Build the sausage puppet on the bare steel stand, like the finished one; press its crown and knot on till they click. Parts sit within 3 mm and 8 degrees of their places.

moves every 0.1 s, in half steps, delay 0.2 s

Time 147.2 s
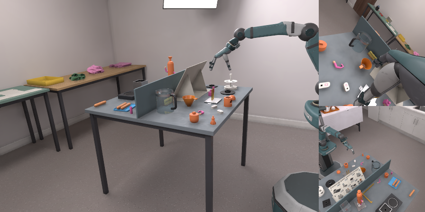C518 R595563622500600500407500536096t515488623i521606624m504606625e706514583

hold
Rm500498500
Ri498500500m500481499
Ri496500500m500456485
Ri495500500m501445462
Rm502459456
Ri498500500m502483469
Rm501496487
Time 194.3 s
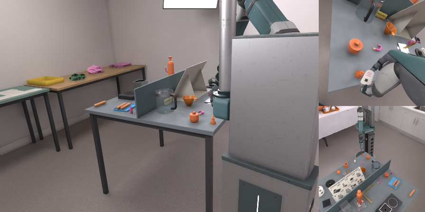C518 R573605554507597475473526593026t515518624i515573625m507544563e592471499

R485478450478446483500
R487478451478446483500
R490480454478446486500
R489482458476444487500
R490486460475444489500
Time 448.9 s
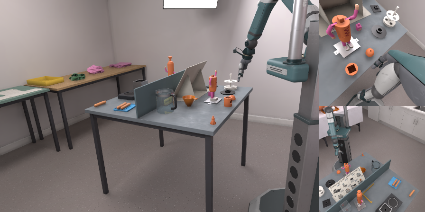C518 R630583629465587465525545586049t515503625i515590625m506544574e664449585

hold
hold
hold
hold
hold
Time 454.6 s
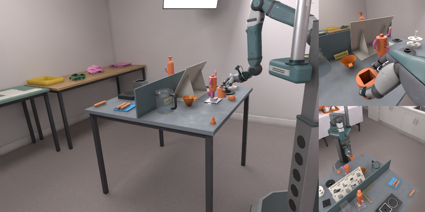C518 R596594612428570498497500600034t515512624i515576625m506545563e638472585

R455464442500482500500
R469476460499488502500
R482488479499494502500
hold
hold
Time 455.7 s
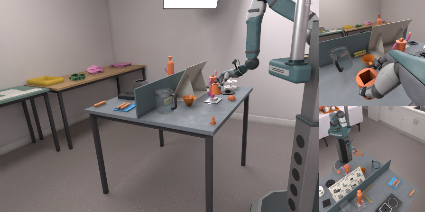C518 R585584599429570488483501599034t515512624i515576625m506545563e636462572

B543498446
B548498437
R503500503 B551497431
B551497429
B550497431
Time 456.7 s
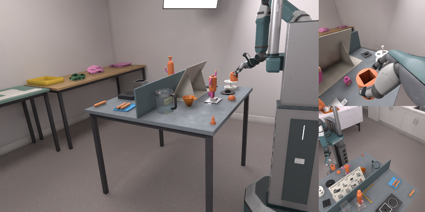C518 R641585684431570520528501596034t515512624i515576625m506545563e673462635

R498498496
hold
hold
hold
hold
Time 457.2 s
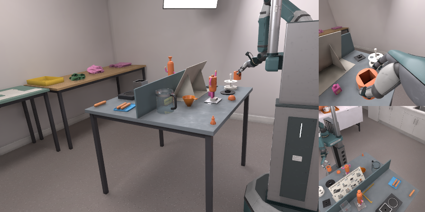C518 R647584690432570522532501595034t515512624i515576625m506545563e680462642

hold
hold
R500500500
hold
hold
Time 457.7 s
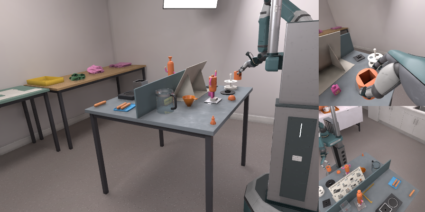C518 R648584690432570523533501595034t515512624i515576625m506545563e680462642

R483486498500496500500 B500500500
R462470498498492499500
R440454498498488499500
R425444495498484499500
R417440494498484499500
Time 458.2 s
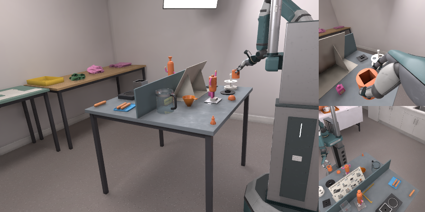C518 R642580690431570519529502596034t515512624i515576625m506545563e680459639

R417438494498484499500
R417438494498484499500
R416438493498486499500t503528495
R414438492497486500500
R416446487498486499500
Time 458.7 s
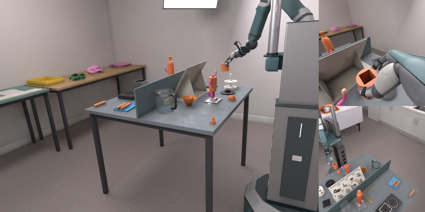C518 R620564688430571508514503599034t515512624i515576625m506545563e678449626

R424474463502482501500
R434504439505482504500
R444530427505482504500
R457544428505484504500
R474546451503490503500
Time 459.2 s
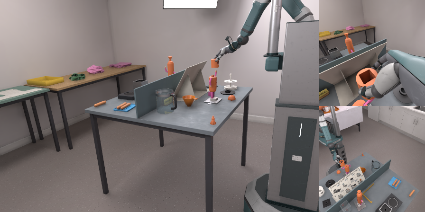C518 R600557678429571497498502600034t516512625i515576625m506545563e674447618

R487540478502496501500
R495524493
R500508497
R501500498500500500500
hold
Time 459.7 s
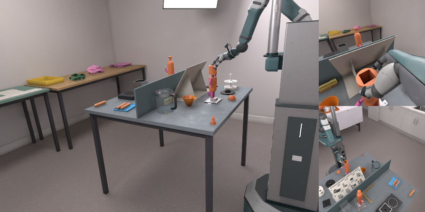C518 R595567670429570494491500600034t516512625i515576625m506545563e666453620

R500500500
R498506499
R498512499503498500500
R500512500
R500510500
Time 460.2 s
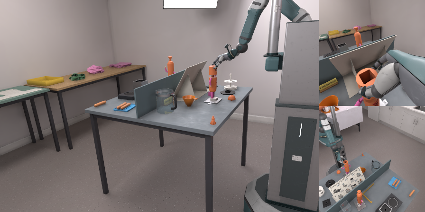C518 R595568670429570493491500600034t516512625i515576625m506545563e665453620

R501510498
R501510498498500499500
R500510500
R500510500500498497500
R500506500
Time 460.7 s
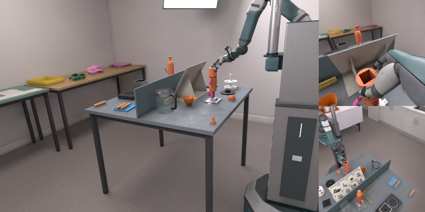C518 R595571670429570493490500600034t516512625i515576625m506545563e663455622

hold
Rt501528495
hold
hold
Rt500521497i502479496
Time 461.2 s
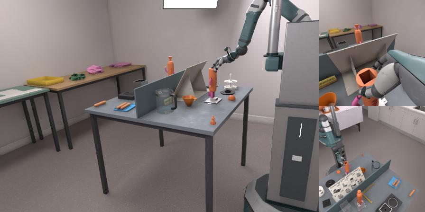C518 R595572670430571493490500599034t516512625i515576625m506545563e663456622

Rt500507499i500493499
Rt500499500i500501500
Rt500497500i500503500
Rt500495500i500505500
Rt500494500i500509500m500499505
Rt499498500i500507500m500499506
Rt499501500i500503500m500500506
Rm500500506
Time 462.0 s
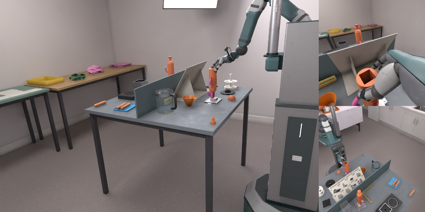C518 R595572670430571493490500599044t516506624i515584625m506544565e663456622

Rm500500505
Rm500499504
Rm500500502
hold
R503498500
R507484501500502500500
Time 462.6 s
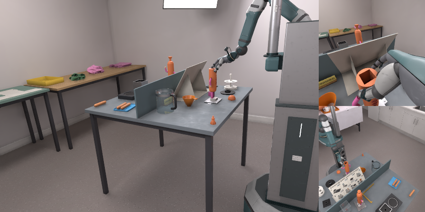C518 R595572670430571493490500599042t515507624i515586625m506544574e663456622

R514468502
R516462500500502500500
R514466499500502500500
R507480501
hold
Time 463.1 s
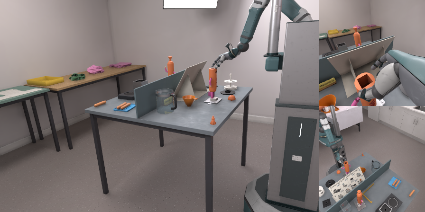C518 R598566670430571494491500600043t515507624i515586625m506544574e667452620

hold
hold
R501488498t500505500i500494500
R501478498t500511500i500488500
R501478498t500511500i500488500
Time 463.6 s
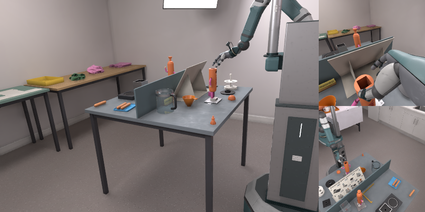C518 R598564670430571494491500600042t515508624i515586625m506544574e668450619

R500482500t500510500i500488500
Rt500509500i500495500
R500496500t500507500i500495500
Rt501504499i501492499
Rt500502500i500497500
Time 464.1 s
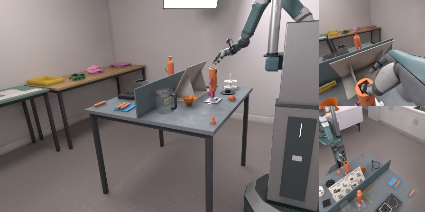C518 R598559670430571494491500600020t515522625i515570626m506544574e671447616

Rt501508498i501492498m500500499
Rt500503499i500498499m500499500 B504500500
Rt499499500i499503500m500500501 B512500500
Rt499496501m500500501 B522500500
B530500501
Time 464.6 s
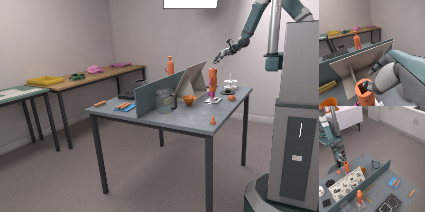C518 R599559671430571494491499600009t516529623i516563624m506543574e672447616

B538500502
B545500502
B551500501
B556500501
B561500500
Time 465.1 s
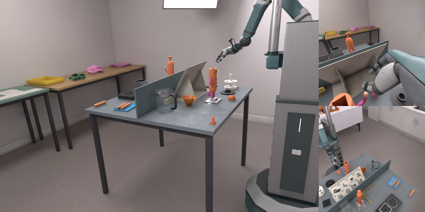C518 R608559689430571494492500600015t515526624i515567625m506544574e680447632

B565500500
B567500500
B568500500
B569500500
B568500500
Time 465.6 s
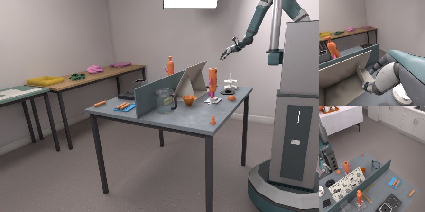C518 R624559720430571494491500600015t515526624i515567625m506544574e695447663

B565500500
B562500500
B558500500
B553500500
B547500500
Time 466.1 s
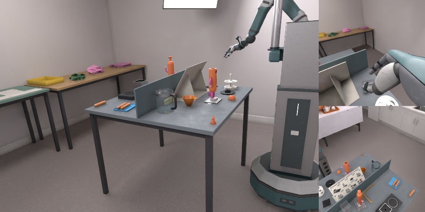C518 R641559752430571494491500600015t515526624i515567625m506544574e712447695

B540500500
B532500500
B524500500
B516500500
B507500500
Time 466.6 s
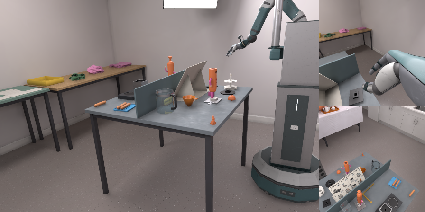C518 R651559772430571494491500600015t515526624i515567625m506544574e724447717

B501500505
B500500518
B500500534
R500500500 B500500548
B500500559
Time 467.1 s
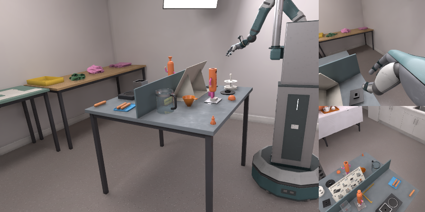C518 R648559770430571492488500599015t515526624i515567625m506544574e724447720

R498500496 B500500566
B500500569
B500500568
B500500563
B500500555
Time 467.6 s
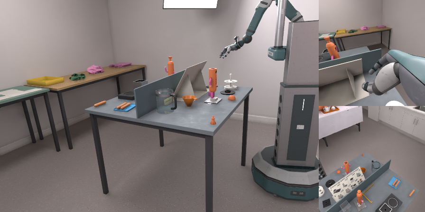C518 R628559742434571475464500593015t515526624i515567625m506544574e715447712

B500500543
R502500501 B500500529
B500500513
R500500503
hold
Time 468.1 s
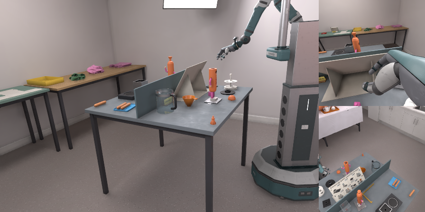C518 R619559720439571465449500586015t515526624i515567625m506544574e708447703

hold
hold
R493520496501498498500
R484542491504494495500
R475564486507490492500
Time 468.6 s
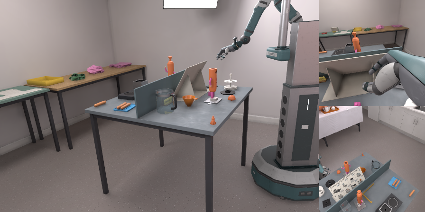C518 R619560720439571465449500586015t515526624i515567625m506544574e708447703

R469582484506488490500
R468590482508488488500
R466590481509486489500
R466588481508486491500
R468590482506488490500
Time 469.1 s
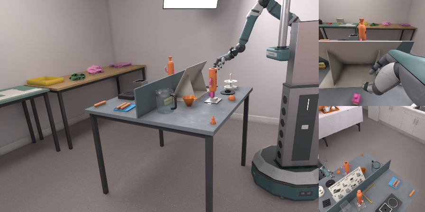C518 R611581716450578463440499580015t515526624i515567625m506544574e694460705

R468588482506488490500
R469584484508486491500
R476566487507490492500
R484544491504494495500
R493520496
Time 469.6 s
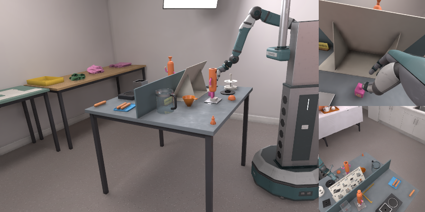C518 R603605711463585464431500572015t515526624i515567625m506544574e680480705

R498504499
hold
hold
R497516497500498500500
R494534495
R494538495
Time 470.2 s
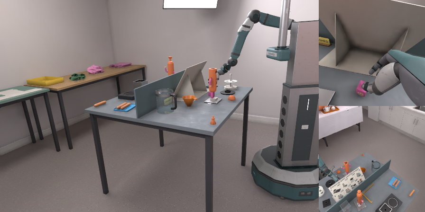C518 R601610710464586464429500571015t515526624i515567625m506544574e678485704

R494532495
R497528495
R497524495500498500500
R497514497
hold
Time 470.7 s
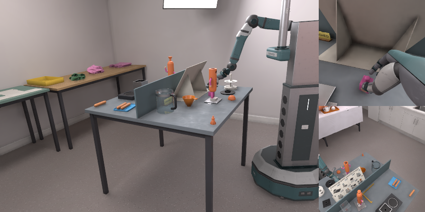C518 R600619708465586463428501570015t515526624i515567625m506544574e675493704

hold
Rt500505500i500496500
R502500501
Rt500505500
Rt500504500i500496500
Rt500503500
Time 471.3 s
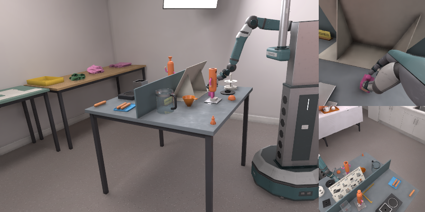C518 R599620708465586463428500570009t515530624i515564625m506543574e674495704

Rt500504500i500496500
Rt500504500i500496500
Rt500504500i501496500
Rt501506498i501494498
Rt502520492i503480492m500500497
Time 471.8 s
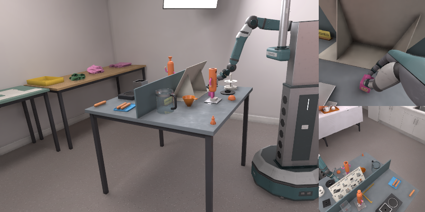C518 R599620708465586463428500570003t515534625i515560626m506543574e674495704

Rt504532484i506469483
Rt504535482i507467481m500500497
Ri507466480m500500497
Ri507466481m500500497
Rm500500497
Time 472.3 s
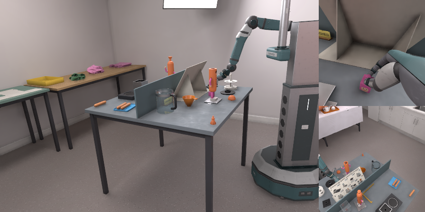C518 R599620708465586463428500570000t515537624i516559625m506544571e674495704

Rt505534482m500500497
hold
R500496500m500500497
R500478500
R503458500m500500497
R510442498
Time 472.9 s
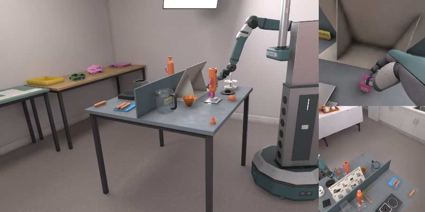C518 R599619708465586463428500570000t515537623i516559625m506544566e674495704

R521434497502500501500
R539428495m500501499
R552428492502500501500
R546442493502498501500
R532462494
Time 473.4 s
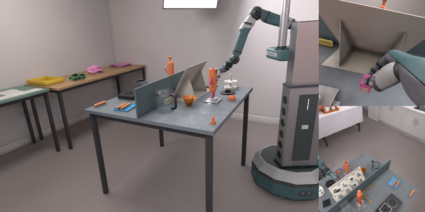C518 R606602708464586464428499569000t515537623i516559625m507545563e680480703

R517482496500500500500
R504494498
hold
hold
hold
hold
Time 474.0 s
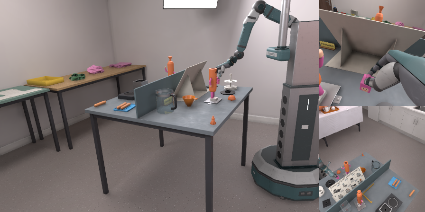C518 R612595707464586464428498569000t515537623i516559625m507545563e685470702

B495500500
B483500500
B469500500
B462500500
B465500500
B479500500
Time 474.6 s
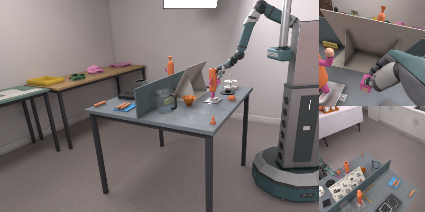C518 R611595700464586464428499569000t515537623i516559625m507545563e685470695

hold
hold
hold
hold
hold
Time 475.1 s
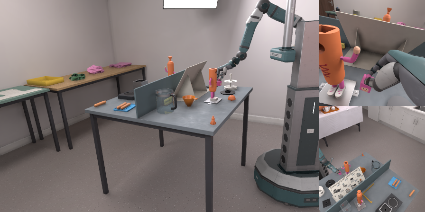C518 R611595690464586464428498569000t515537623i516559625m507545563e685470685

hold
hold
R511478491498498496500
R521456482499496492500t506533483
R529432473498496487500
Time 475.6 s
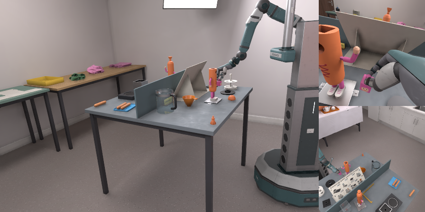C518 R611595690464586464428498569000t515537623i516559625m507545563e685470685

R532416464496494486500
R517408459500492494500
R496406456500490506500
R479408455501490514500
R467410455501490517500
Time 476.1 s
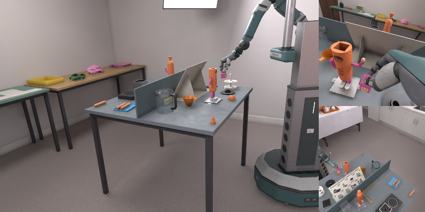C518 R618576682472588462425505566000t516537624i516559625m507545563e699453680

R453416459501492514500
R438428464499492507500
R420456476498494499500
R414484486500496494500
R443516495
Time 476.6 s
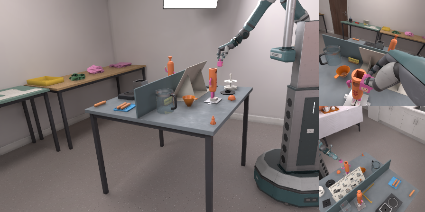C518 R607553672466585460420495559000t516537624i516559625m507545563e708445675

R479534500
R499526502
hold
hold
hold
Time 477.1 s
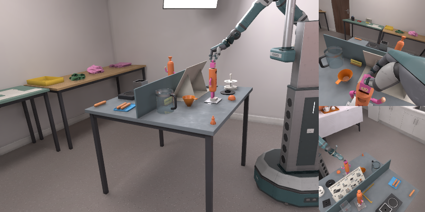C518 R594556670469586460419498558000t516537624i516559625m507545563e700452674

R493498499501500487500
R487496499500498473500
R486498498499498470500
R487500499501498474500
R494502500500498484500
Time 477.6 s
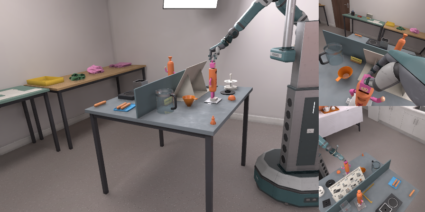C518 R593555670478589460418506558000t516537624i516559625m507545563e698453674

R500508500
R497506500
R494504500
R496502499500500503500
R497502497499500504500
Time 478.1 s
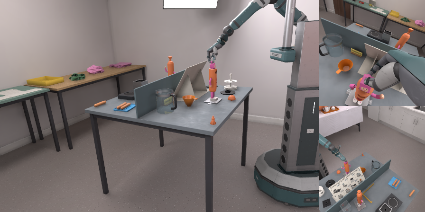C518 R592557670489591460419516557000t516537624i516559625m507545563e695456674

R501504498501500508500
R506506500499500513500
R510506501501500514500
R511506499500500516500
R511506499500500516500
